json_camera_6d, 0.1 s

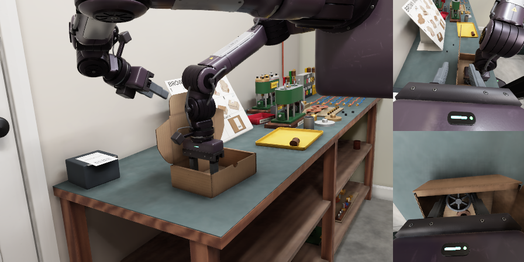R 23 140 999, 6 97 23, -75 -11 65, 57. L -106 -99 943, 58 29 76, 77 11 -63, 46. Base. Camera 397, -6 -97 -24
{"right": {"position": [0.023, 0.140, 0.999], "rotation": [-0.654, 0.218, -0.724, -0.753, -0.106, 0.649], "gripper": 0.057}, "left": {"position": [-0.106, -0.099, 0.943], "rotation": [0.269, -0.950, 0.158, 0.766, 0.111, -0.633], "gripper": 0.046}, "base": [0.000, 0.000, 0.000]}

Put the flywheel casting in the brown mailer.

{"right": {"position": [0.024, 0.143, 0.999], "rotation": [-0.655, 0.218, -0.724, -0.753, -0.111, 0.648], "gripper": 0.047}, "left": {"position": [-0.106, -0.098, 0.942], "rotation": [0.270, -0.950, 0.158, 0.766, 0.112, -0.633], "gripper": 0.046}, "base": [0.000, 0.000, 0.000]}
